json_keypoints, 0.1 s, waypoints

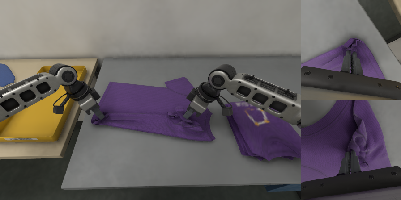R 453 -146 833, 4 29 -96, -85 52 12, 4. L 454 200 827, -4 -30 -95, 80 56 -21, 4. Base. Head 0 49. Camera 118 0 1303, 66 0 -75, 0 -100 0
{"right": {"points": [447.9, -181.4, 948.0, 463.1, -152.5, 831.9, 442.8, -140.0, 834.8]}, "left": {"points": [459.1, 235.3, 941.3, 464.0, 206.3, 824.4, 445.0, 192.8, 829.4]}, "base": [0.0, 0.0, 0.000], "head": [0.001, 0.850]}

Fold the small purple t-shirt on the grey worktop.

{"right": {"points": [450.6, -182.2, 947.7, 464.4, -152.9, 831.7, 447.5, -142.5, 834.1]}, "left": {"points": [461.4, 235.8, 940.5, 465.1, 206.3, 823.7, 447.9, 194.5, 828.1]}, "base": [0.4, 0.0, 0.000], "head": [-0.001, 0.849]}
